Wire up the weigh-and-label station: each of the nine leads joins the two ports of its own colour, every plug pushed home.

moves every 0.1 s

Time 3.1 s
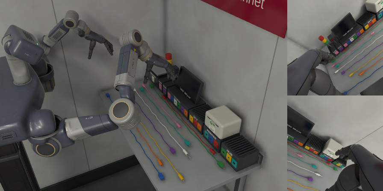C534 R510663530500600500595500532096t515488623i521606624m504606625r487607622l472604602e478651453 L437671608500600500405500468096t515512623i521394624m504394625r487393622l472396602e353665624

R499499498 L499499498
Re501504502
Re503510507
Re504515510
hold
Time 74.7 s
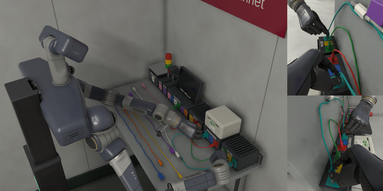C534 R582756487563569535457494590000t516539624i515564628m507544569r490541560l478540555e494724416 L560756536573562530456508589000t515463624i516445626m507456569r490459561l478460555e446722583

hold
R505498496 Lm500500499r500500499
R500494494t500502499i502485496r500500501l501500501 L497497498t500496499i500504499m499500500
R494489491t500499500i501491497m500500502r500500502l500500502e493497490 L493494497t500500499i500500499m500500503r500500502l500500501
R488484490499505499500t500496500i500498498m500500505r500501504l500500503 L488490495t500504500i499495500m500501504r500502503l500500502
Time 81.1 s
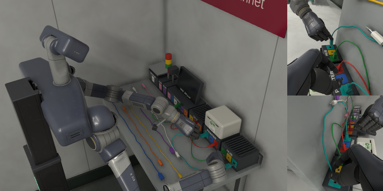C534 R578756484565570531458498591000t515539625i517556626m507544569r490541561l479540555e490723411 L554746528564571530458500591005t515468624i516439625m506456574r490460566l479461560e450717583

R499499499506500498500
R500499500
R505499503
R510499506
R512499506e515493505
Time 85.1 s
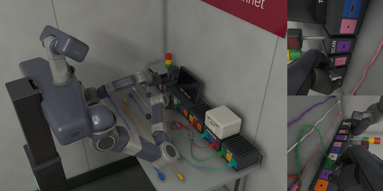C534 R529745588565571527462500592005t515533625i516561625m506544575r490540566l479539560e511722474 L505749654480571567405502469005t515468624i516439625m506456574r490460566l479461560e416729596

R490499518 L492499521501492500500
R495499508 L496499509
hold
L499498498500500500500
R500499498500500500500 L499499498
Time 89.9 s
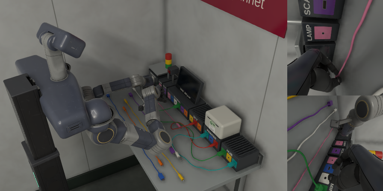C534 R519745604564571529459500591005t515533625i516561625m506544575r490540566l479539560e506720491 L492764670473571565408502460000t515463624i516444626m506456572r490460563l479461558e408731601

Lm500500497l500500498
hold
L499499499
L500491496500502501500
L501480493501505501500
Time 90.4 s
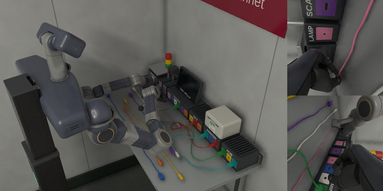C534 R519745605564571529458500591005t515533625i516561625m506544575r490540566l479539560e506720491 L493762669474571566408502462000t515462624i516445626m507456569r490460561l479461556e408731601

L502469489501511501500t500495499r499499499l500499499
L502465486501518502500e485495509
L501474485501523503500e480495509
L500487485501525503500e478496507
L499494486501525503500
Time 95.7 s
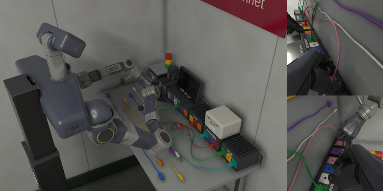C534 R519745604564571529459500591005t515533625i516561625m506544575r490540566l479539560e506720491 L506759654560569540459483590005t515468624i516439626m507456574r490460566l478461559e404714616

Lt500495500i500505500
hold
Lt500495500i501506500
Lt500495500i501506500
Lt500496500i501506500
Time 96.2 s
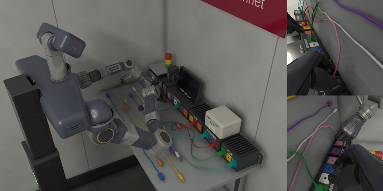C534 R519745604564571529459500591005t515533625i516561625m506544575r490540566l479539560e506720491 L506759654560569540459483590000t515462625i516446626m507456574r490460566l478461559e404714616

Lt500495500
Lt500499499
Lt500495498i501507498m500500499r500500499l501500499
Lt500495498m500500497r500500497l501499498
Ll501500497
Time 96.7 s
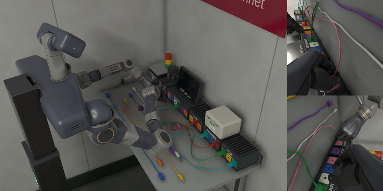C534 R519745604564571529459500591005t515533625i516561625m506544575r490540566l479539560e506720491 L506759654560569540459483590000t515460624i517449626m507456572r490460564l479461558e404714616

Lm500500497r500500497l500500498
Lm500500497r500499498l500499498
Lr500499498
L498499499
hold
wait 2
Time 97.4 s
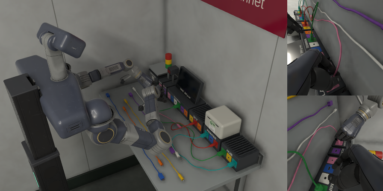C534 R519745604564571529459500591005t515533625i516561625m506544575r490540566l479539560e506720491 L506759654560569540459483590000t515460624i517449626m507456569r490459561l479460555e403714616

L493495495e493498502
L486492493
L480491494500497500500
L478491495499493499500
L478490501498487498500
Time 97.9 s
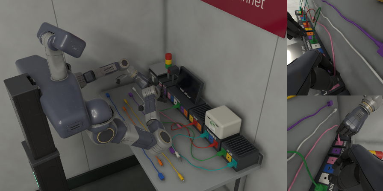C534 R519745605564571529459500591005t515533625i516561625m506544575r490540566l479539560e506720491 L499756652558569543454483587000t514459624i517449625m507456569r490459561l479460555e394716616

L480491508497482497500
L479491512497479496500e476507493
L478491513496477496500
L477491514496476496500
L477490515497476496500t501496499
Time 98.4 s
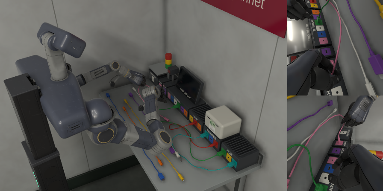C534 R519745604564571529459500591005t515533625i516561625m506544575r490540566l479539560e506720490 L487752660542570559423493563000t514459624i517448626m507456569r490459561l479460555e380721611

L480491513497478496500
L483492511497481496500
L488494508498485498500
L492496505499490499500
L496498501499495499500
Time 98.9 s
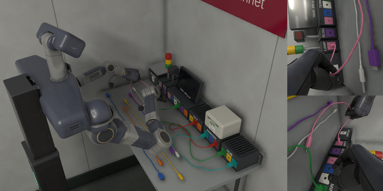C534 R519745604564571529458500591005t515533625i516561625m506544575r490540566l479539560e506720491 L478749666525571566407499536000t514460624i517449626m507456569r490459561l479460555e375724607

L498498499
hold
hold
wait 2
L500500498
L501500498
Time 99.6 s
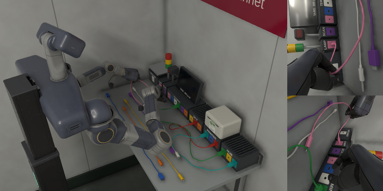C534 R519745604564571529459500591005t515533625i516561625m506544575r490540566l479539560e506720491 L478749666525571566406500535000t514460624i517449626m507456569r490459561l479460555e375725607

hold
L500499499
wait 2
L501499498499500501500t501498499i500503499
L502500498497500501500t501508500i499491501m500500502r500500502l500500501
L504501498495500502500t501520500i498476501m500500505l500500502e505492509
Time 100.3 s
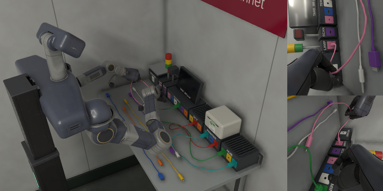C534 R519745604564571529459500591005t515533625i516561625m506544575r490540566l479539560e506720491 L479749666524572565406500535000t514461624i517449626m507456569r490459561l479460555e376724607

L505502498494500502500t501522500i499475500m500500505e507490510
L507502497493500503500t500517500i499480498r500500502l500500502
L507503497491500503500r500500502
L508503497490500503500r500500502
L509503497490500503500i500499500l500501501
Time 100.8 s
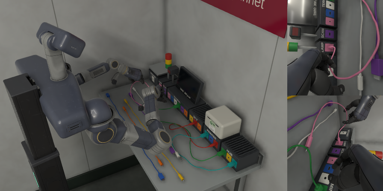C534 R519745604564571529459500591005t515533625i516561625m506544575r490540566l479539560e506720490 L482752665520583553406500535029t515483624i515423625m507456574r490459565l478460558e381719613

L509504497490500504500r500501501
L508504497490500504500
L508503498491500503500l501500501
L508503498491500503500l501500501
L506503498492500503500
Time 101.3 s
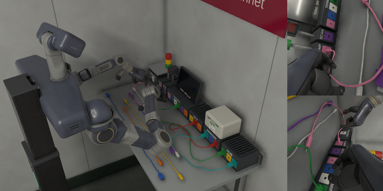C534 R519745604564571529459500591005t515533625i516561625m506544575r490540566l479539560e506720490 L487755663514592536406500535029t515484624i515423625m507456574r490460566l479461559e391714617

L505502497494500502500
L504501497496500502500
L503500498497500501500
hold
hold
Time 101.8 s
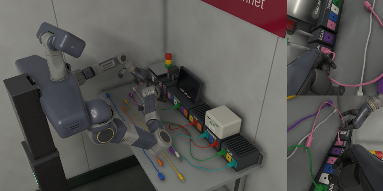C534 R519745604564571529459500591005t515533625i516561625m506544575r490540566l479539560e506720490 L489756663511595529406500535029t515484624i515423625m507456574r490460566l479461560e395712618

hold
hold
R494499496 L498493497t500496500i500504500
R487499493 L496486494t500488500i500512500
R479499489 L490479491t500488500
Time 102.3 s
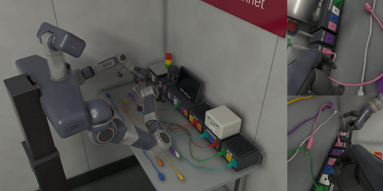C534 R516745603564571529458500591005t515533625i516561625m506544575r490540566l479539560e505721490 L488753662511595529406500535024t515481624i515427625m507456574r490460566l479461560e394712619

R473499486 L483476489t500489500i500512500e482495503
R471499485 L475481488t500497500i500505500
R473499486 L471488488t500497500i500504500
R479499489 L476494490t500501500
R485499492 L484496494t501490497i502511497m500500499r500500499l500500499
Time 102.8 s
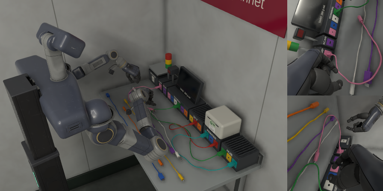C534 R502745597564571529459500591005t515533625i516561625m506544575r490540566l479539560e501727487 L476745657511595529406500535009t515471624i515438626m507456574r490460566l479461560e381713617

R493499496 L493498496t500497500i500501500m500500501r500499500l500501500
R498500498 L498499498t501493498i501507498m499500500r500500499l500500499
Lt501486496i502513495m500500497r500500498l500500498
Lt499502501i499496501m499500500r500500501l501500500
Lt499505502m500500501r500500501l500500501
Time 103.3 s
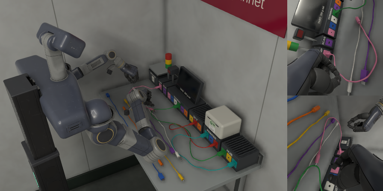C534 R501745596564571529459500591005t515533625i516561625m506544575r490540566l479539560e501728487 L474745656511595529406500535000t516461622i517448623m506456572r490460564l479461558e380713616

hold
B504499500
Li500499500 B513497499
B523495499
B526494499
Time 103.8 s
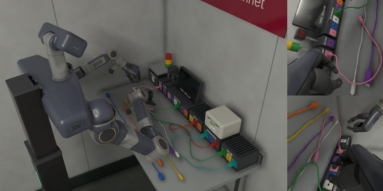C534 R505744597565570529459500591005t515533625i516561625m506544575r490540566l479539560e506728488 L478744658511595529406501535004t515467624i516439625m506456574r490460566l478461560e385713618

B519496499
hold
hold
hold
hold
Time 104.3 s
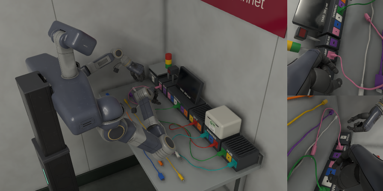C534 R509744599565570529459500591005t515533625i516561625m506544575r490540566l479539560e510728490 L483744659511595529406500535004t515467624i516439625m506456574r490460566l478461560e389713620

hold
hold
hold
hold
hold
